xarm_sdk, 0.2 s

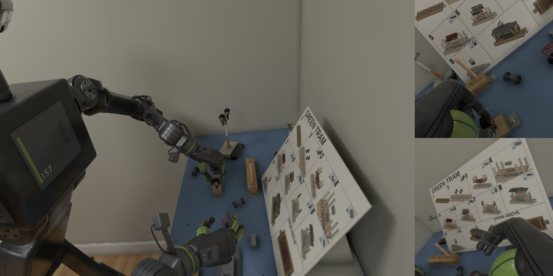R 462 -8 130, -5 94 -35, 100 5 0, 30, tips 15 24 124, 24 69 125, 6 69 126, -10 40 66, -21 39 59. L 409 250 44, 7 0 -100, -100 -7 -7, 4, tips 15 -32 125, 16 -59 126, 6 -44 74, -9 -40 66, -21 -39 59. Base. Camera 571 -480 635, -20 85 -49, 98 14 -14
right.set_servo_cartesian([461.9, -7.9, 130.4, -179.9, -69.6, 92.6])
right.set_gripper_position(266)
right.move_thumb(15.0, 24.1, 124.0)
right.move_index(24.1, 68.9, 125.1)
right.move_middle(6.4, 69.5, 125.5)
right.move_ring(-10.0, 40.3, 65.6)
right.move_little(-21.3, 38.7, 59.1)
left.set_servo_cartesian([408.5, 249.7, 44.3, -175.9, -0.2, -86.1])
left.set_gripper_position(37)
left.move_thumb(15.2, -32.3, 124.9)
left.move_index(16.1, -59.3, 126.0)
left.move_middle(6.5, -43.7, 74.2)
left.move_ring(-9.5, -40.0, 65.9)
left.move_little(-21.1, -39.1, 59.3)
base.move(0.0, 0.0, 0.0)

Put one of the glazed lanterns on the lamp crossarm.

right.set_servo_cartesian([462.0, -8.0, 130.4, -179.9, -69.6, 92.7])
right.set_gripper_position(268)
right.move_thumb(15.0, 24.2, 124.0)
right.move_index(23.9, 68.5, 125.1)
right.move_middle(6.3, 69.4, 125.6)
right.move_ring(-10.0, 40.1, 65.3)
right.move_little(-20.9, 38.8, 59.1)
left.set_servo_cartesian([408.1, 250.4, 50.2, -175.9, -0.1, -86.1])
left.set_gripper_position(0)
left.move_thumb(16.2, -41.3, 122.9)
left.move_index(17.1, -52.3, 124.0)
left.move_middle(6.5, -43.7, 71.3)
left.move_ring(-9.5, -40.0, 63.1)
left.move_little(-21.0, -39.1, 56.4)
